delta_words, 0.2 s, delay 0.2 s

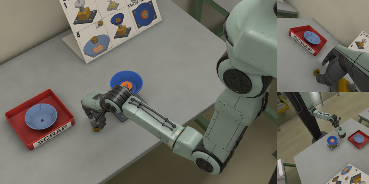R -167 1382 971, 0 100 0, -67 0 74, 23, tips 19 27 149, 20 86 150, 8 52 89, -13 48 79. Base. Camera 1442, -1 78 62, 100 1 0

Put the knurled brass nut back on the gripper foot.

R down 11 close 1t500500500i500500500m500500500r500500500 B500500500
